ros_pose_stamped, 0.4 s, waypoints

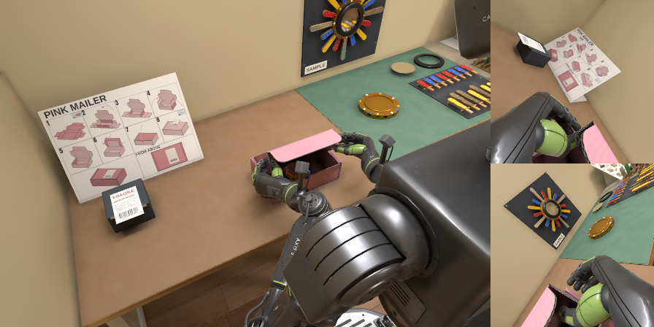R 461 -103 138, 87 45 -20, 44 -89 -11, 34, tips 15 22 125, 21 72 125, 4 71 125, -13 72 121, -28 74 109. L 489 115 130, 89 -40 -20, -39 -91 10, 0, tips 15 -38 125, 21 -53 125, 4 -53 125, -12 -51 122, -27 -50 109. Base. Camera -115 400 786, 67 -25 -70, -41 -91 -8
right_pose: {position: {x: 0.4609, y: -0.1029, z: 0.1381}, orientation: {x: -0.763, y: -0.141, z: -0.603, w: 0.186}}
right_gripper: {position: 0.0342}
right_thumb: {thumb_x: 0.0151, thumb_y: 0.0223, thumb_z: 0.1247}
right_index: {index_x: 0.0211, index_y: 0.0717, index_z: 0.1252}
right_middle: {middle_x: 0.0038, middle_y: 0.0713, middle_z: 0.1254}
right_ring: {ring_x: -0.0126, ring_y: 0.0721, ring_z: 0.1215}
right_little: {little_x: -0.0276, little_y: 0.0736, little_z: 0.1093}
left_pose: {position: {x: 0.4893, y: 0.1147, z: 0.1299}, orientation: {x: 0.764, y: -0.124, z: 0.612, w: 0.165}}
left_gripper: {position: 0.0004}
left_thumb: {thumb_x: 0.0151, thumb_y: -0.0377, thumb_z: 0.1246}
left_index: {index_x: 0.0209, index_y: -0.0528, index_z: 0.1249}
left_middle: {middle_x: 0.0037, middle_y: -0.0534, middle_z: 0.1253}
left_ring: {ring_x: -0.0125, ring_y: -0.0514, ring_z: 0.1218}
left_little: {little_x: -0.0270, little_y: -0.0501, little_z: 0.1095}
base: {forward: 0.0000, left: 0.0000, turn_left: 0.000}

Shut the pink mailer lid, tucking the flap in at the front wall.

right_pose: {position: {x: 0.4548, y: -0.1420, z: 0.1494}, orientation: {x: -0.766, y: -0.188, z: -0.587, w: 0.182}}
right_gripper: {position: 0.0345}
right_thumb: {thumb_x: 0.0153, thumb_y: 0.0224, thumb_z: 0.1247}
right_index: {index_x: 0.0212, index_y: 0.0716, index_z: 0.1252}
right_middle: {middle_x: 0.0038, middle_y: 0.0711, middle_z: 0.1254}
right_ring: {ring_x: -0.0126, ring_y: 0.0730, ring_z: 0.1213}
left_pose: {position: {x: 0.4897, y: 0.1136, z: 0.1277}, orientation: {x: 0.765, y: -0.126, z: 0.609, w: 0.169}}
left_gripper: {position: 0.0000}
left_thumb: {thumb_x: 0.0169, thumb_y: -0.0564, thumb_z: 0.1177}
left_index: {index_x: 0.0210, index_y: -0.0480, index_z: 0.1227}
left_middle: {middle_x: 0.0042, middle_y: -0.0468, middle_z: 0.1223}
left_ring: {ring_x: -0.0115, ring_y: -0.0454, ring_z: 0.1190}
left_little: {little_x: -0.0271, little_y: -0.0509, little_z: 0.1095}
